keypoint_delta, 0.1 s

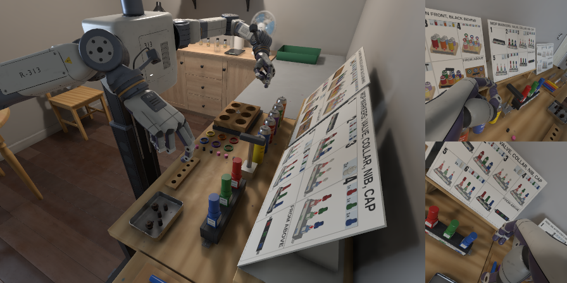R -93 299 371, 0 100 0, 89 0 -46, 60, tips 15 9 125, 23 84 125, 6 84 125, -10 40 66, -21 39 59. L 159 317 805, -56 64 -52, -68 0 74, 0, tips 33 -78 95, 28 -110 121, 5 -40 64, -9 -38 59, -22 -37 55. Base. Camera 601, 0 60 80, 100 1 0

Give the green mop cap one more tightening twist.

done
